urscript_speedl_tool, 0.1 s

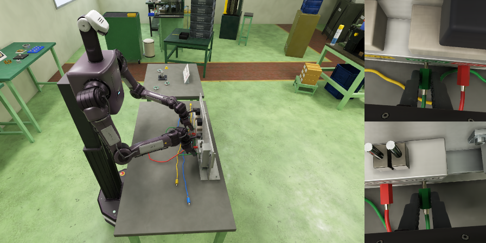R 93 991 839, 42 91 2, 5 0 -100, 15. L 85 990 1079, 42 91 2, 5 0 -100, 15. Base. Camera 1060, 1 65 76, 100 -2 0

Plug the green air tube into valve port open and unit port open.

speedl(in_tool([0.025, 0.003, 0.011, 0.00, 0.00, 0.00]), a=5) # right
rq_move(254) # right
speedl(in_tool([0.033, 0.003, 0.011, 0.00, 0.00, 0.00]), a=5) # left
rq_move(254) # left
set_base([0.000, 0.000, 0.00])
